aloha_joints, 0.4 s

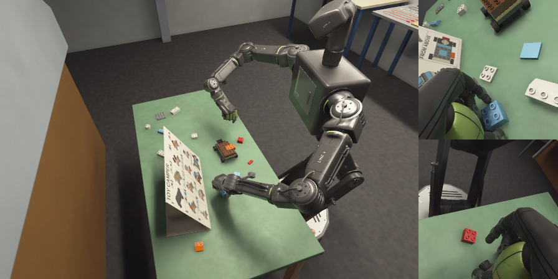R joints 70 56 -89 95 114 -83 -104, 368 -241 875, 0 0 -100, -74 67 -1, 26, tips 15 19 125, 15 75 125, 6 44 74, -10 40 66, -22 39 60. L joints 59 45 -93 85 97 -34 -45, 460 148 763, -1 0 -100, -31 95 0, 27, tips 15 -18 124, 15 -75 125, 6 -44 74, -10 -40 66, -21 -39 60. Torso joints 457. Base. Camera 567 828 1773, -5 -72 -69, -99 12 -5
[1.038, 0.777, -1.625, 1.488, 1.691, -0.588, -0.785, 0.28, 0.015, -0.018, 0.124, 0.015, -0.075, 0.125, 0.006, -0.044, 0.074, -0.010, -0.040, 0.066, -0.021, -0.039, 0.060, 1.223, 0.969, -1.551, 1.653, 1.988, -1.441, -1.818, 0.27, 0.015, 0.019, 0.125, 0.015, 0.075, 0.125, 0.006, 0.044, 0.074, -0.010, 0.040, 0.066, -0.022, 0.039, 0.060, 0.457, 0.000, 0.000, 0.000]

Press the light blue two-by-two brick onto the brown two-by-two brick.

[1.038, 0.779, -1.625, 1.490, 1.690, -0.587, -0.785, 0.19, 0.015, -0.024, 0.124, 0.015, -0.070, 0.125, 0.006, -0.044, 0.074, -0.010, -0.040, 0.066, -0.021, -0.039, 0.060, 1.223, 0.969, -1.551, 1.654, 1.988, -1.441, -1.818, 0.27, 0.015, 0.019, 0.125, 0.015, 0.075, 0.125, 0.006, 0.044, 0.074, -0.010, 0.040, 0.066, -0.022, 0.039, 0.060, 0.457, 0.000, 0.000, 0.000]
